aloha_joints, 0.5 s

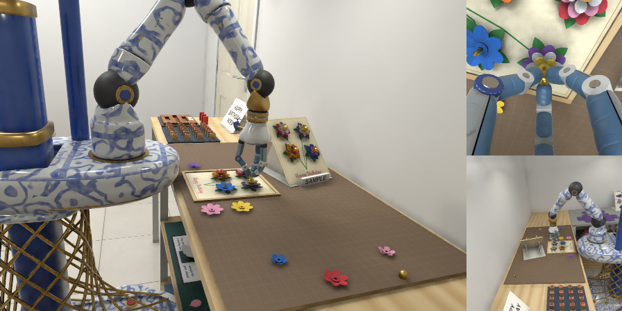R joints -25 31 -45 123 34 40 -32, 428 -81 65, -1 0 -100, 98 -17 -1, 7, tips 0 -11 146, 9 5 146, -11 6 146. Torso joints 511. Base. Camera 108 -894 402, 29 90 -32, 96 -28 7
[-0.442, 0.539, -0.778, 2.142, 0.593, 0.693, -0.565, 0.05, 0.000, -0.011, 0.146, 0.009, 0.005, 0.146, -0.011, 0.006, 0.146, 0.511, 0.000, 0.000, 0.000]

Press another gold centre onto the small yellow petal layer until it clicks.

[-0.394, 0.582, -0.722, 2.148, 0.644, 0.644, -0.609, 0.00, 0.000, 0.003, 0.138, -0.008, -0.006, 0.134, 0.007, -0.003, 0.134, 0.511, 0.000, 0.000, 0.000]
